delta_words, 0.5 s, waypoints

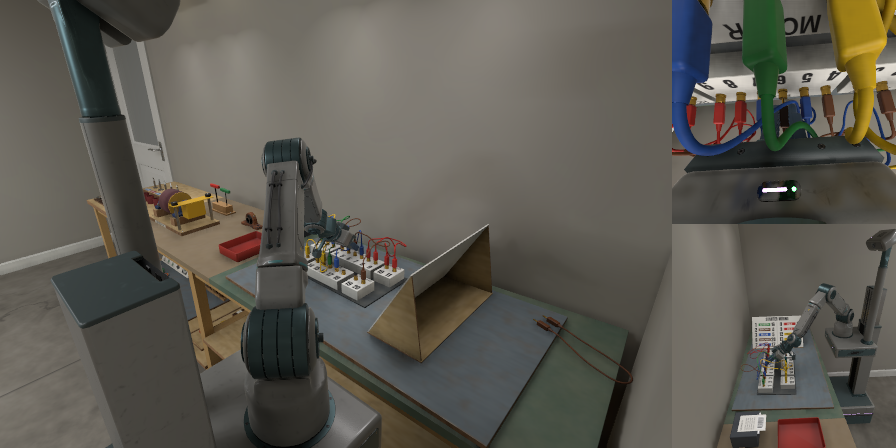R 41 539 1157, 54 66 52, -70 1 71, 12. Base. Camera 629, -1 36 93, 100 4 0

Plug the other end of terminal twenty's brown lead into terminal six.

R right 1 down 20 tipaway 0 close 12 B500500500
